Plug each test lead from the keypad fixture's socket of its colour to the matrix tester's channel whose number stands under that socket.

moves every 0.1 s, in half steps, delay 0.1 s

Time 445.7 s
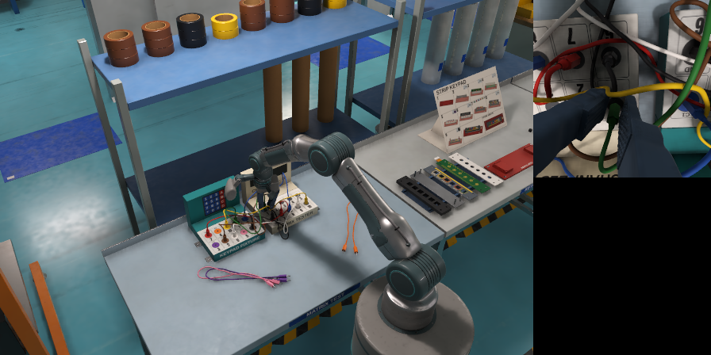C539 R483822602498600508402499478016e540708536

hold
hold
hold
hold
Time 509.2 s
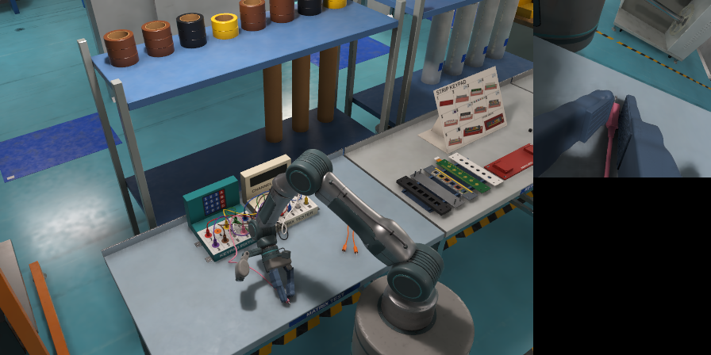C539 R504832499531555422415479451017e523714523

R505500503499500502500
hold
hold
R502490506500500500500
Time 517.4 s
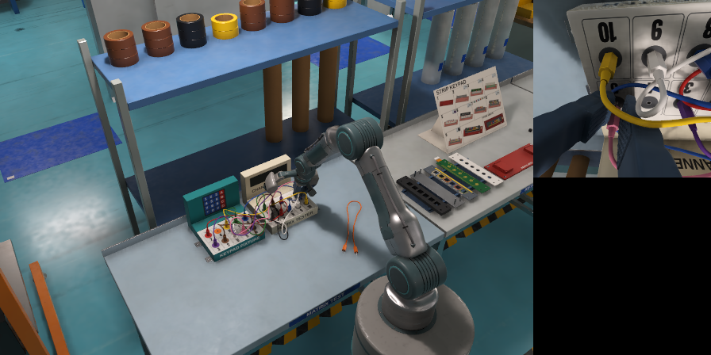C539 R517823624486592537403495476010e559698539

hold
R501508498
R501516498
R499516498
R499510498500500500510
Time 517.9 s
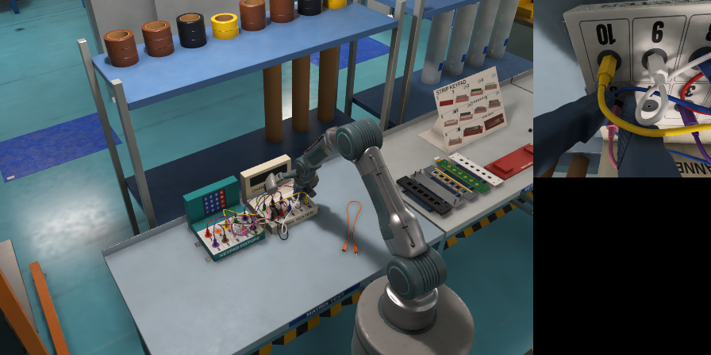C539 R517824624486592537403495476010e559699540

R499504498500500500506
R501498498498500501500
R499494498488502495500
R500490500481502491500
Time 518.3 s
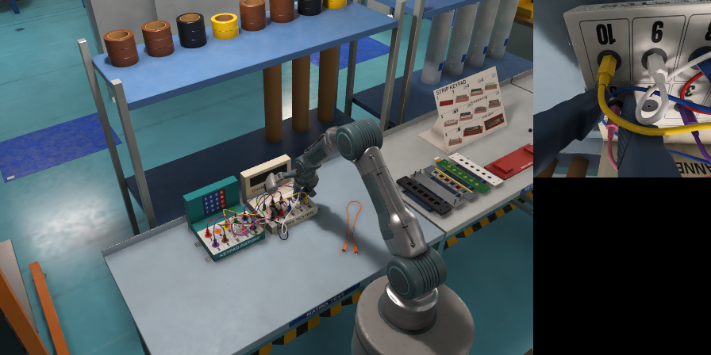C539 R517824624487593534403495477016e559699540

R498488501476502489500
R502488499474502489500
R501490498472502490500
R503494495474500491500
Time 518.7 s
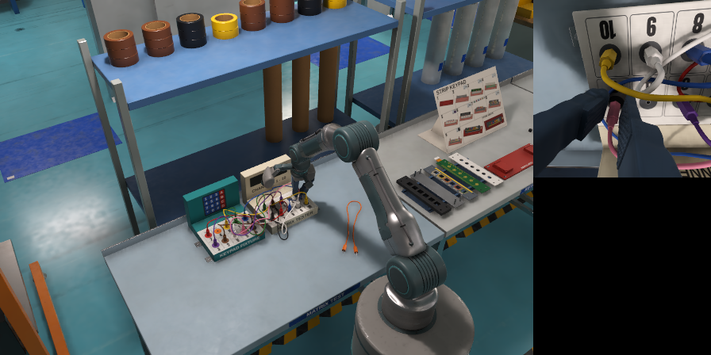C539 R517822624495599516402499479016e557705545

R503496495484500495500
hold
hold
R501498498500500500483
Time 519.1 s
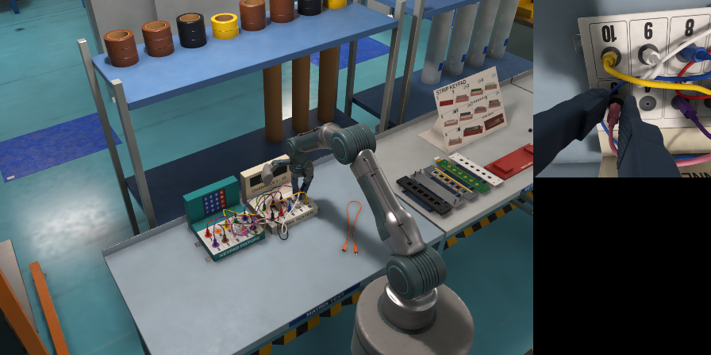C539 R517822623498600508402499479016e557707547

hold
hold
hold
hold
hold
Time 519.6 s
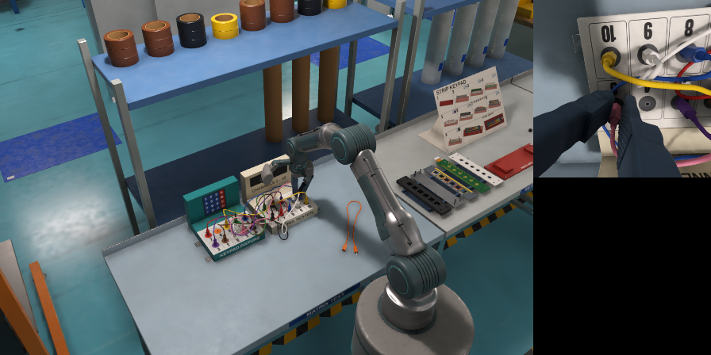C539 R517822624497600508402499479010e557707547

hold
R502510499
R502522499
R501534498
R503538497
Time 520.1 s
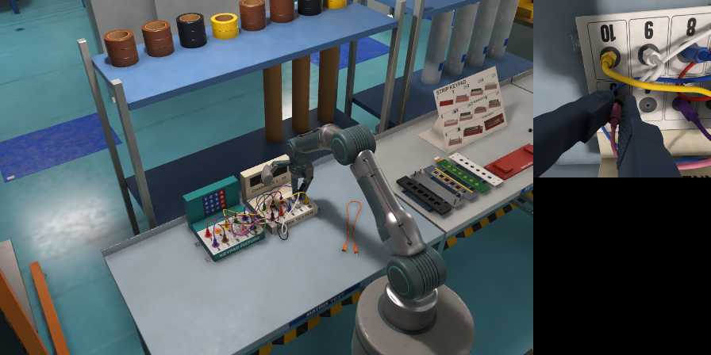C539 R517823624497600509402499479010e556708547

R503538497
R501536498
R501520498495500497500
R503506497
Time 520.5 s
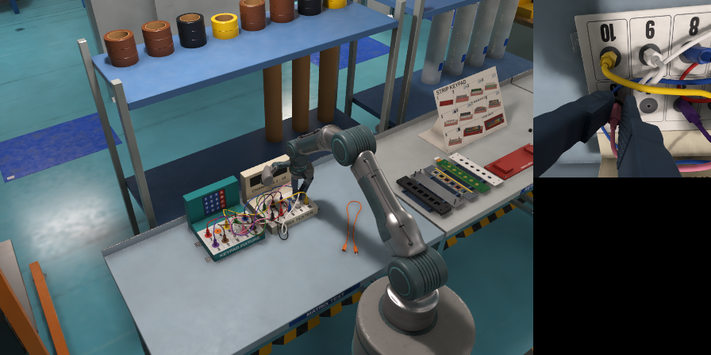C539 R517824624498599510402500479010e556709547

R503502497
hold
hold
R501500498
R499498498500500500510
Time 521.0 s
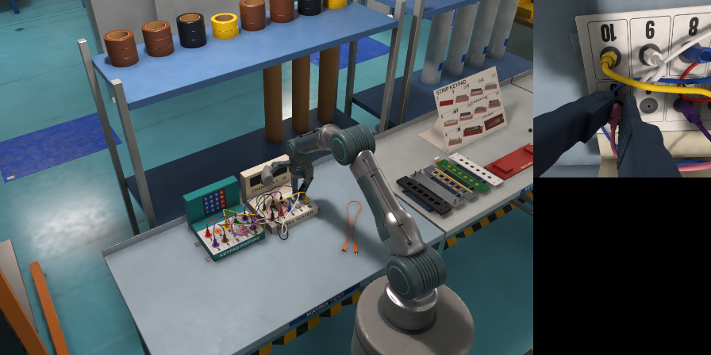C539 R517824624498600509402500479010e556708547

R499498498500500500506
hold
hold
hold
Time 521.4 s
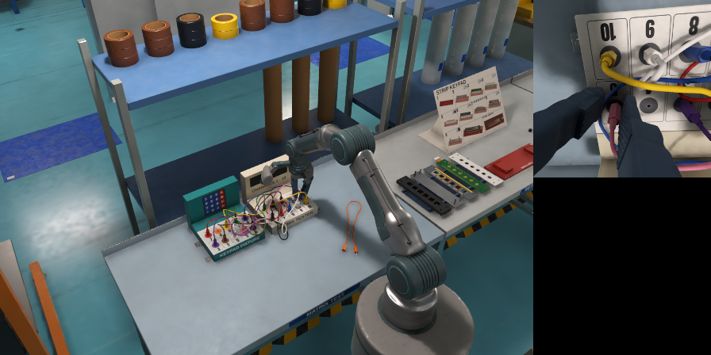C539 R516824624498600509402500479017e556708547

hold
R499492498
R499480498
R499464498
R501438496
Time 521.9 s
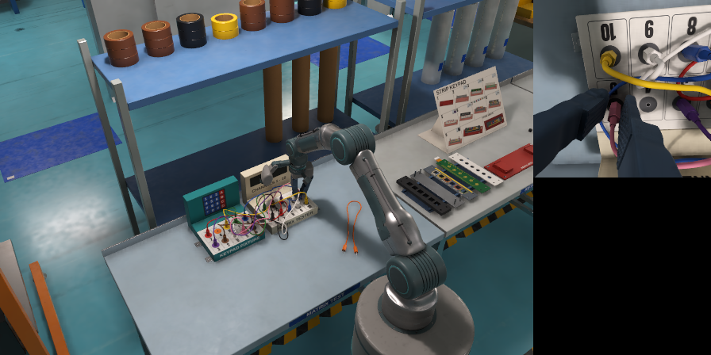C539 R516821624498600509402500479017e557707546

R504416493496500501500
R522406475484498501500
R545414455470496503515
R569446431459496504500
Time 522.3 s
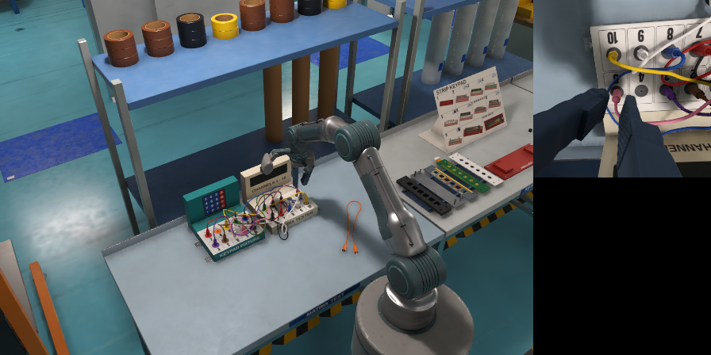C539 R519805620497600502402498478017e562699542

R585476414451498504500
R592494405445498504500
R594496404440500503500
R594498403438500502500
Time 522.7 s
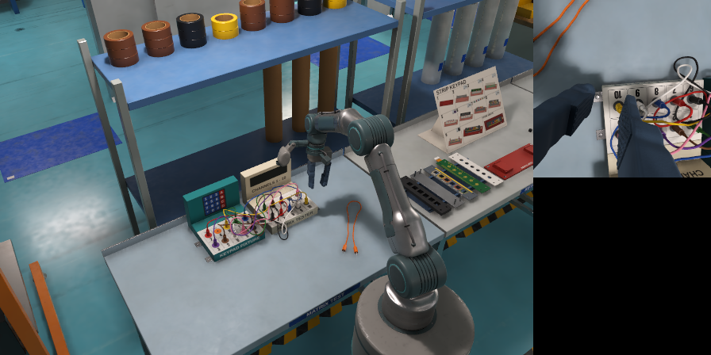C539 R536800604494595468403487479032e571698544

R594500403437502500500
R592508405439504498500
R589518406440504495500
R583536410442506495500
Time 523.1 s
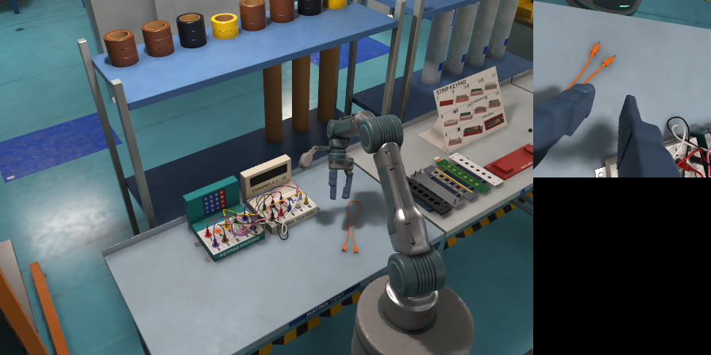C539 R555801585492573432403479488032e579703551

R574552415448506493500
R553566419454506493500
R527572425462504493500
R507564439475504493500
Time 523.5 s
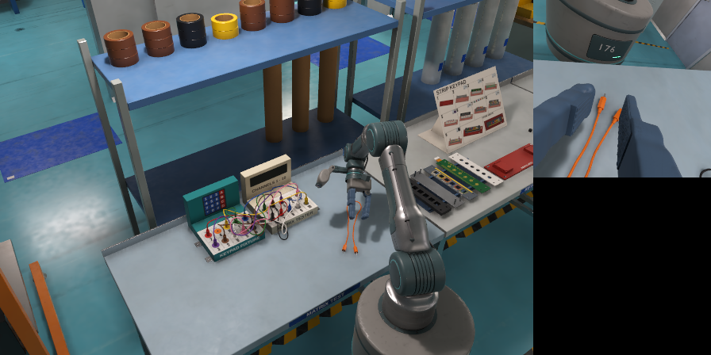C539 R569812568491545411402481500032e584717561

R495548457486502496500
R493532471
R494520481
R497508490500500500500
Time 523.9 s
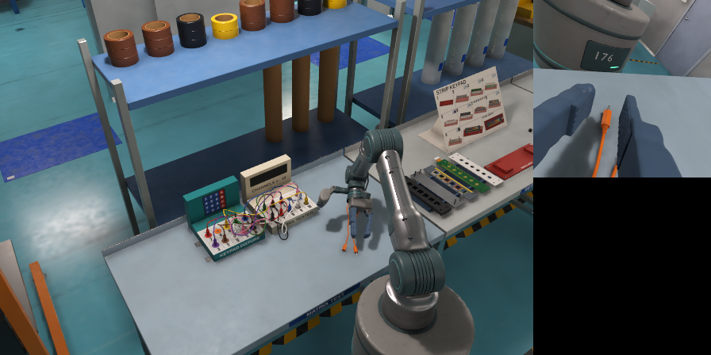C539 R568822560491537407401483503032e583722564

hold
R499498498
hold
hold
hold
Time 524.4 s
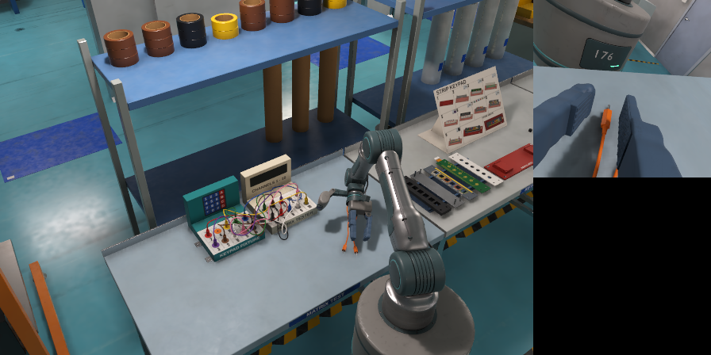C539 R568823560491537407401483503032e583723564

R501516489502494499490
R503534482502488499487
R501536477500490500500
R497530478
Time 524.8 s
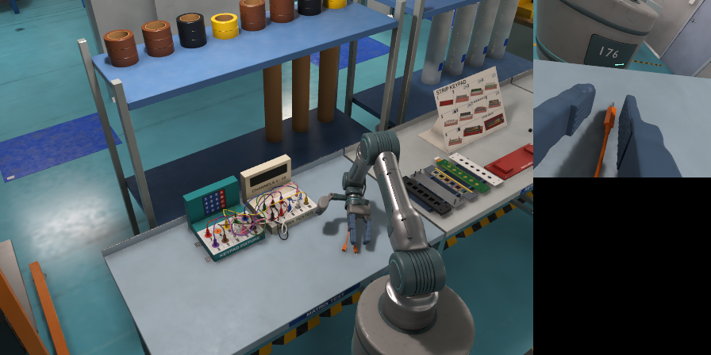C539 R568828557496537407401484498019e580726565

R496522480
R496518487
R498510492
R498508492501500502497
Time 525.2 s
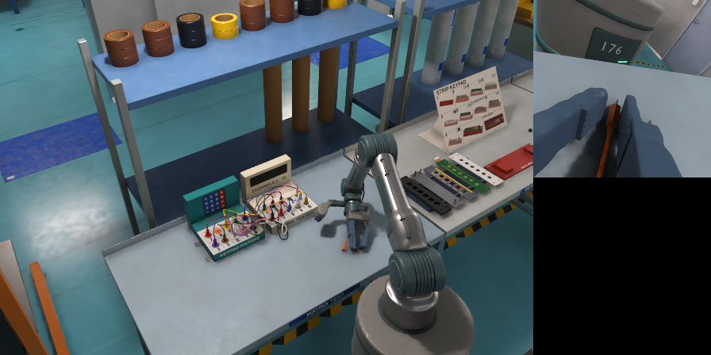C539 R568831555497537407401484497018e579727566

R498508492501500502500
hold
R494506494
R494506494501502504484
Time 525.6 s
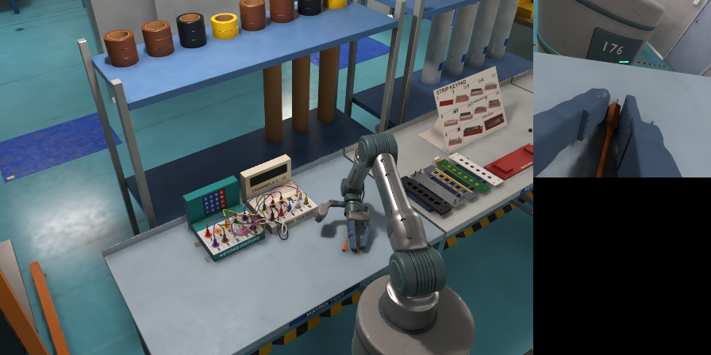C539 R568832555497537407401485497016e579727566

hold
hold
hold
R496504495501500502500
hold
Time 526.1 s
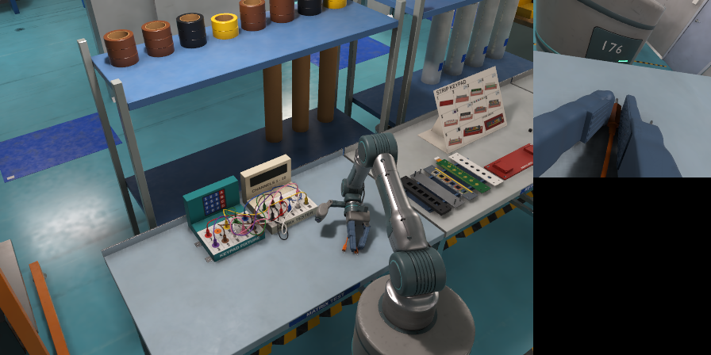C539 R568832555497537407401484497011e579727566

hold
R497484497
R495460497
R485428500502500501500
R470408505504498501500
R446400508506498500500
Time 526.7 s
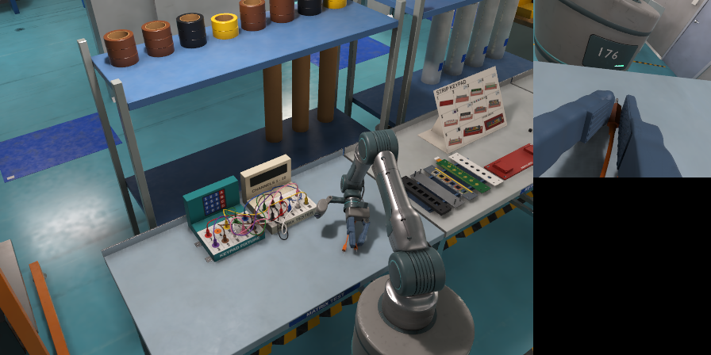C539 R566822555496539408402483497011e578717560

R428402511508498500500
R416406513511498501500
R410410513513498502500
R403420511516498504500
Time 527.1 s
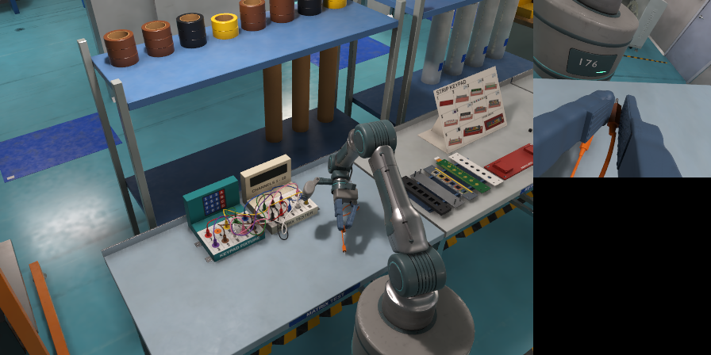C539 R550802558498545411402483493011e571704550

R394432509520498504500
R387446505525498505500
R381458501528498504500
R376474498533500505500
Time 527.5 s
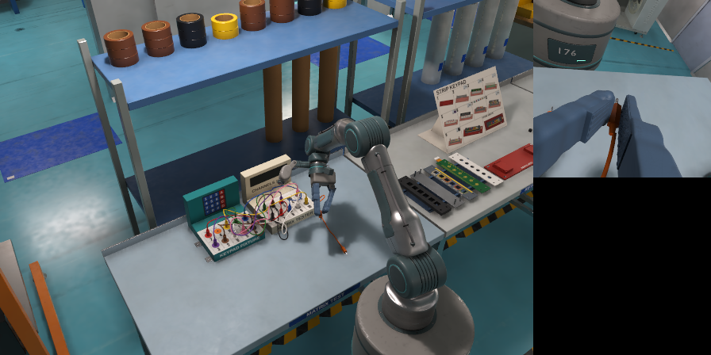C539 R528789560499559419402482488011e562697540

R374484497538500507500
R374494497542500508500
R374498499544500507500
R372502505548502506500
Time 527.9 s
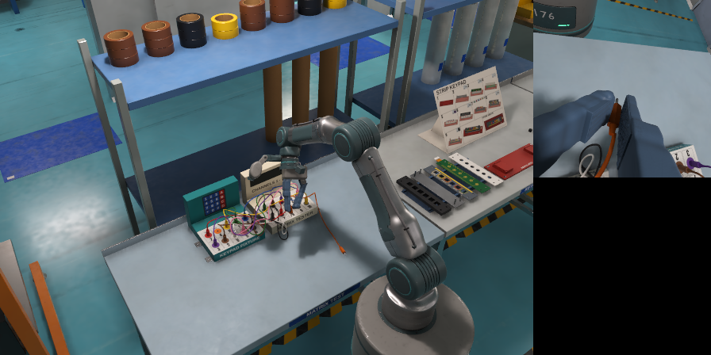C539 R502786559498578438403483482011e552693530

R372504512552502507500
R372504520555502508500
R373502528557502508500
R376504540559504507500
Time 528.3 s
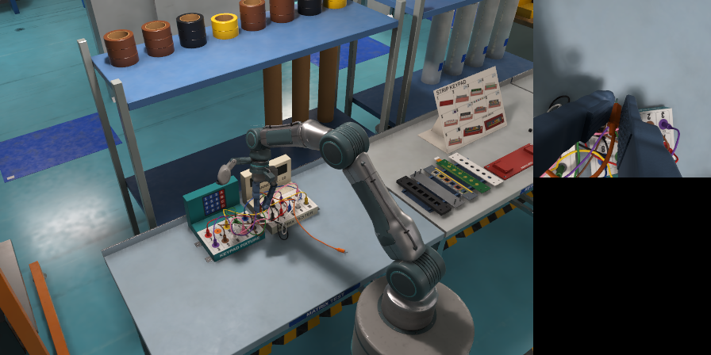C539 R475787562494595470404487477011e543693520

R377506548559504507500
R381508555557504508500
R386514558557504508500
R402540555552506507500
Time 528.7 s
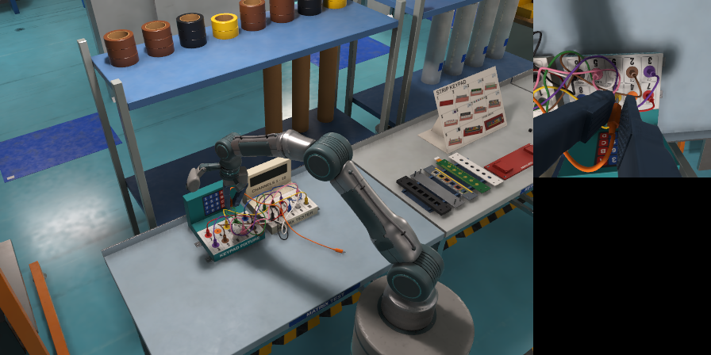C539 R449788572490599509403493476011e530700515

R421566551546504507500
R453594539531502505500
R480608525516500504500
R499598509507500502500
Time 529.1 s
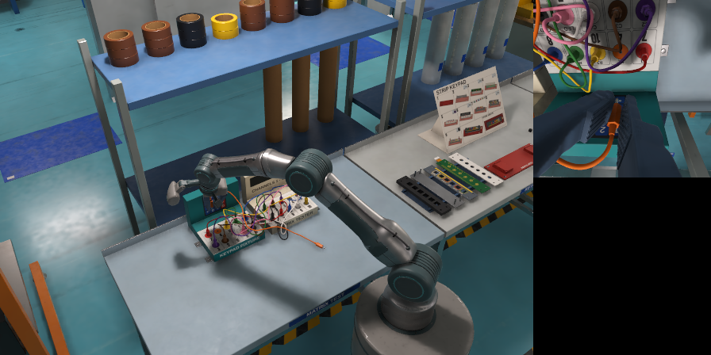C539 R434804580488593535403496477011e520712515

R504576499
R506548494
R505528494
R505512496
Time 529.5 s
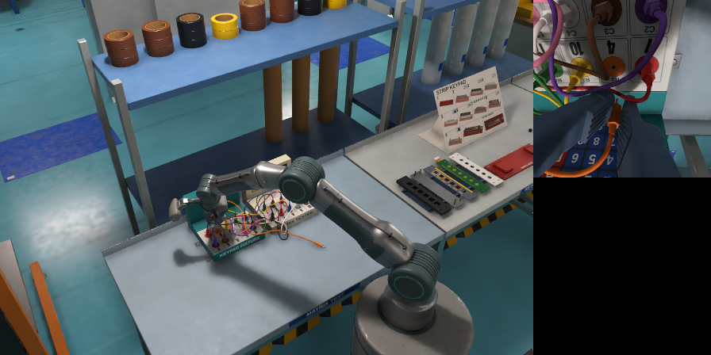C539 R434818580487592537403496477011e517716516

hold
hold
hold
R502504499502500499500
R504508499504500499500
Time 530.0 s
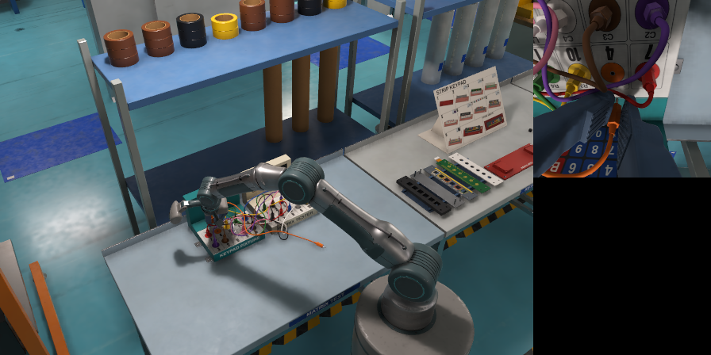C539 R434819580488592536403496477011e517717516

R508508491
R512502486
R514500483
R516500483
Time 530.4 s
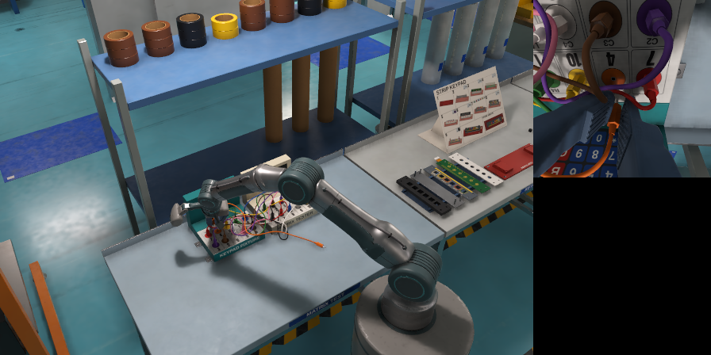C539 R435820579488592538403497477011e517715515

R515500481
R515498481
R519498480
R521496479
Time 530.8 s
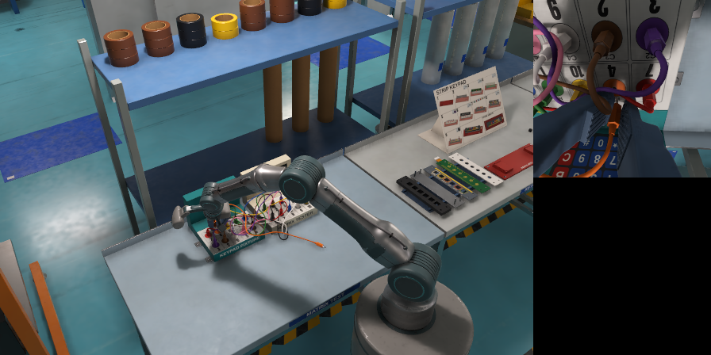C539 R437821576488592538403497478010e518713513

R518496482
hold
R508502493
R507504496
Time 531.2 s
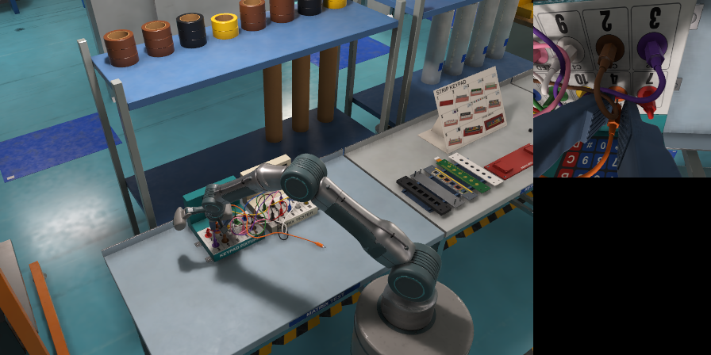C539 R439820574488592538403497477011e519711512

R507504496
R507506496
R505508496
R505508496
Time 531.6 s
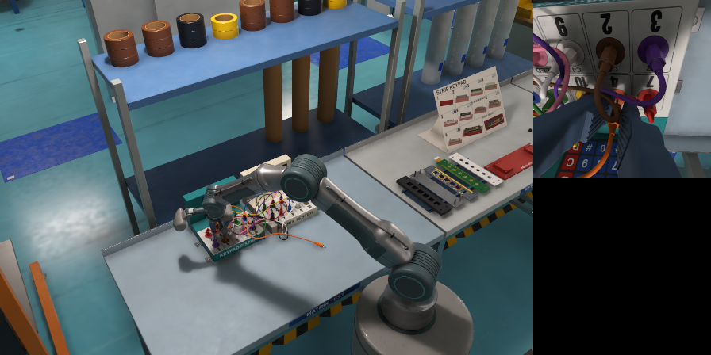C539 R439821574488592538403497477010e519712513

hold
hold
R505504496
R505498496
R505490496
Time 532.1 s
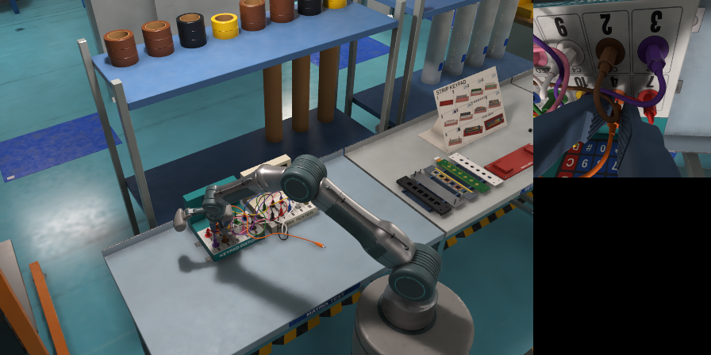C539 R439821574488592538403497477010e519712512

R505486496
R508488498
hold
hold
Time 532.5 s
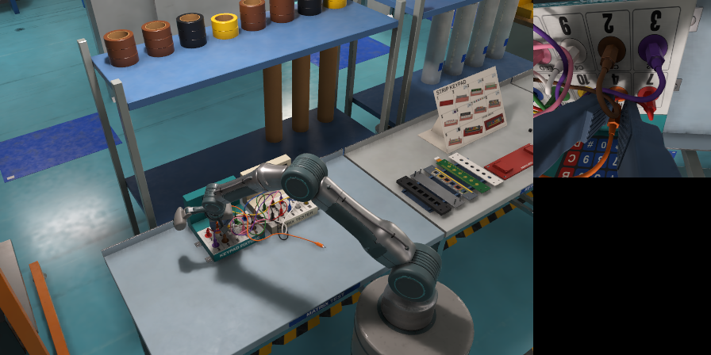C539 R439820574488592538403497477011e519711512

hold
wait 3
R505498496
R505500494
R505504494
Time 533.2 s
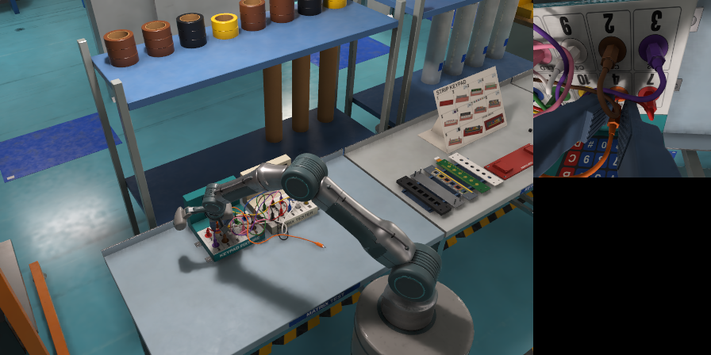C539 R439820574488592538403497477011e519710512

R505506496
R505506496
R506506498
R506506498
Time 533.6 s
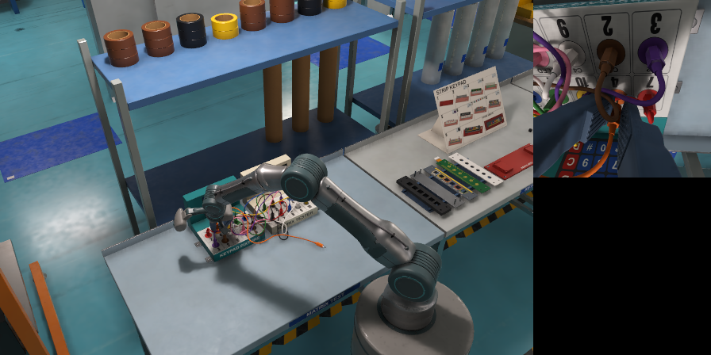C539 R439821574488592538403497477011e519711512

R506506498
R505506496
hold
hold
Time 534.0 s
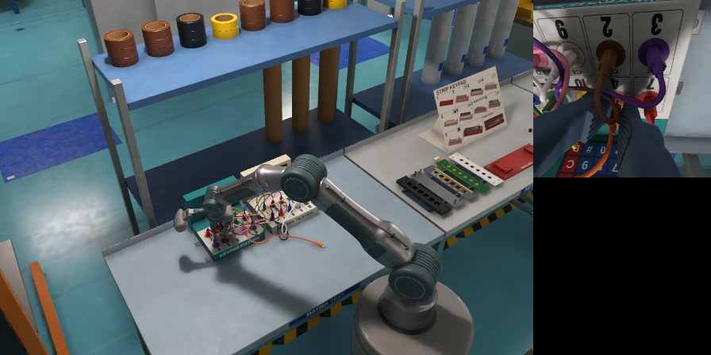C539 R439822574488592538403497477010e519712512

hold
R505512496
R505520496
R505522496
R505518496499498498510
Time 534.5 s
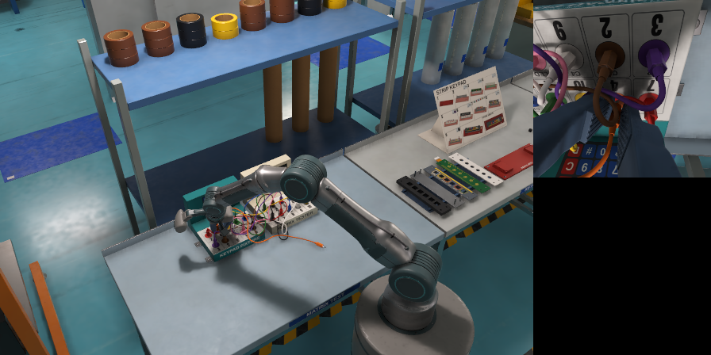C539 R439823574488592538403497478010e518713513

R505508496499498498505
R505502496
R510494497490500495500
R508494498479500492500
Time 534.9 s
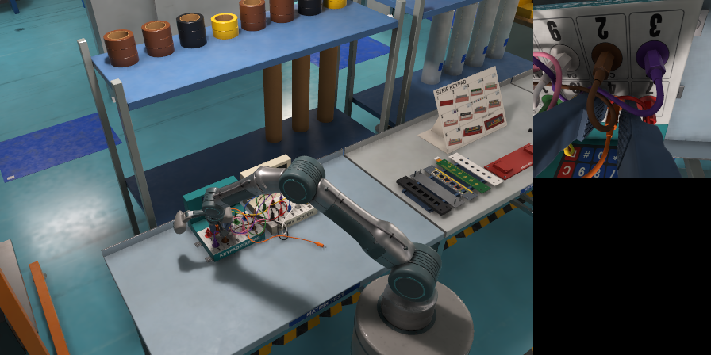C539 R439823574489592538403497477016e518713513

R504496499472500492500
R504494499470500492500
R505494496470500492500
R505494496472500492500
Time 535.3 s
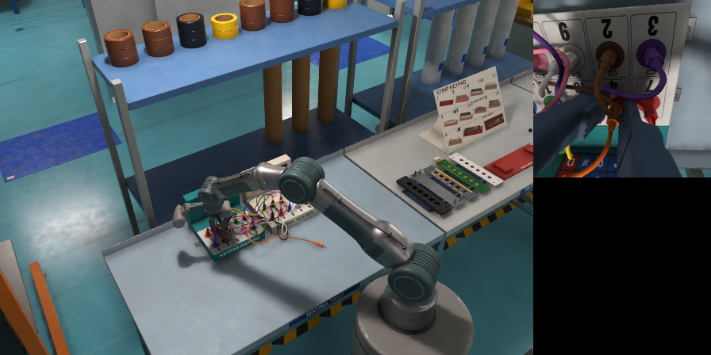C539 R439823573495598519402499478015e517719519

R505496496484500495500
R504496499493500498500
hold
R504496499500500500484
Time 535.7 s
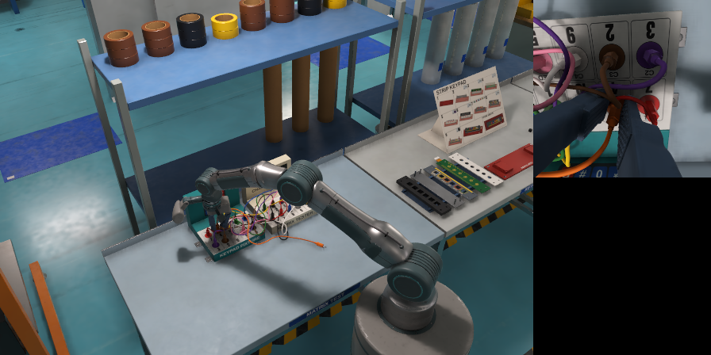C539 R439822573498600509402500478016e517723521

hold
hold
hold
R504498499
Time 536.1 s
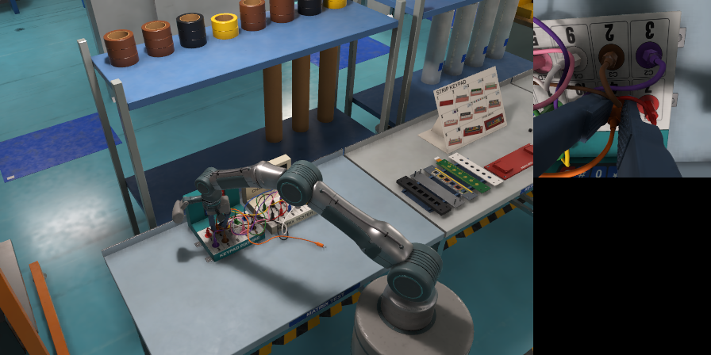C539 R439822573498600509402500478011e517723521

R506508498
R506520498
R506534498
R506540498
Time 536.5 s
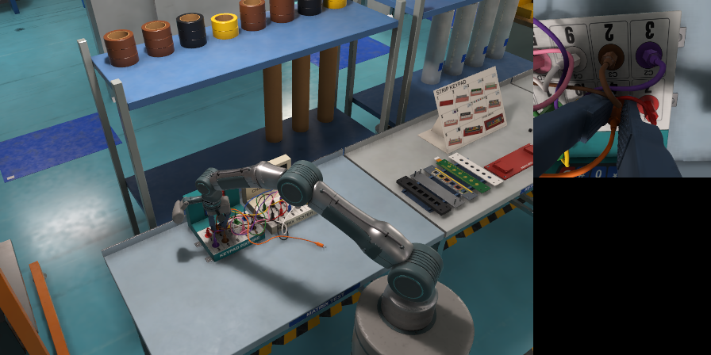C539 R439823573498600510402500478010e516724521

R506536498
R506530498
R506516498
R506502498
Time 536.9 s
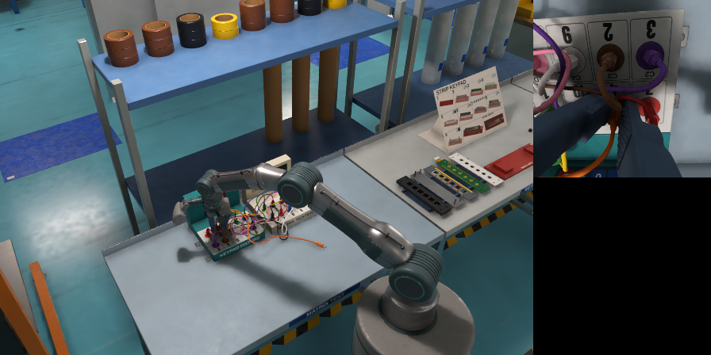C539 R439824573498599510402500478010e516725522

R506498498
hold
hold
R504498499
